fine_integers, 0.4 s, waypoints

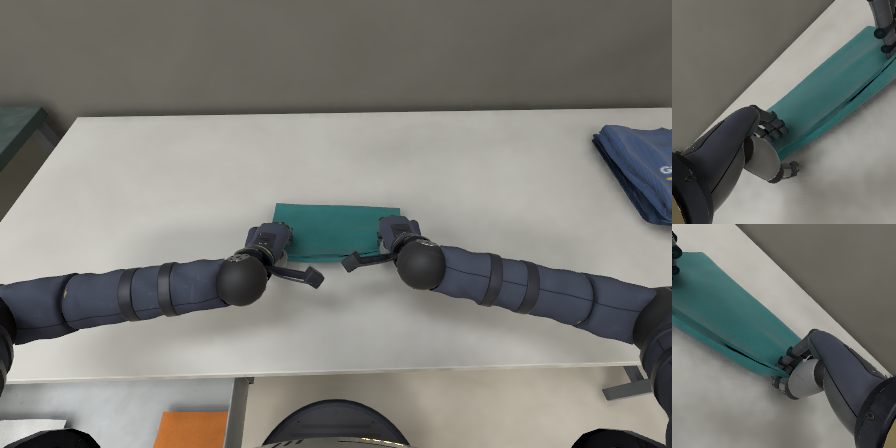R 482 -105 822, 17 0 -99, 98 6 17, 6, tips 16 31 125, 21 52 126, 4 53 126, -13 48 121, -28 49 109. L 466 112 823, 21 0 -98, -97 9 -20, 47, tips 15 -16 125, 21 -78 125, 4 -78 125, -13 -78 122, -27 -80 109. Base. Head 0 54. Camera 122 0 1409, 59 0 -81, 0 -100 0
48229,-10491,82150,20723,21901,1764,649,1607,3104,12485,2126,5241,12618,378,5264,12574,-1282,4788,12134,-2786,4930,10877,46560,11168,82276,-20152,21995,-2113,4700,1536,-1594,12459,2137,-7801,12532,394,-7788,12528,-1273,-7788,12210,-2734,-8033,10908,0,0,0,-2,9439

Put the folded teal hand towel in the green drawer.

48172,-10636,81693,20763,21916,1654,0,1582,4416,12131,2041,4407,12318,430,4849,12414,-1269,4733,12110,-2771,4916,10871,46769,11202,82029,-20157,22004,-2103,4718,1532,-1606,12460,2132,-7848,12539,398,-7826,12523,-1269,-7795,12206,-2757,-7953,10950,1,0,-1,-2,9420
